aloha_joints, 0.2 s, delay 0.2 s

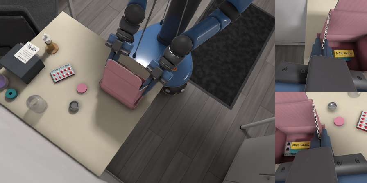R joints -17 -5 110 -19 -52 20, 572 -127 113, 83 -2 -55, 0 -100 4, 6. L joints -21 1 104 -7 -49 7, 594 41 113, 80 -21 -56, -27 -96 -3, 6. Torso joints 690. Base. Camera 880 59 898, -33 -5 -94, -46 88 12
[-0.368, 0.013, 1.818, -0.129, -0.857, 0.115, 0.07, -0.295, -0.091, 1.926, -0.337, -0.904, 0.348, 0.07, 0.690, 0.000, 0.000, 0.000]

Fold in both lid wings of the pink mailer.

[-0.475, -0.068, 1.697, -0.694, -0.520, 0.739, 0.04, -0.426, -0.150, 1.779, -0.925, -0.677, 1.004, 0.04, 0.690, 0.000, 0.000, 0.000]
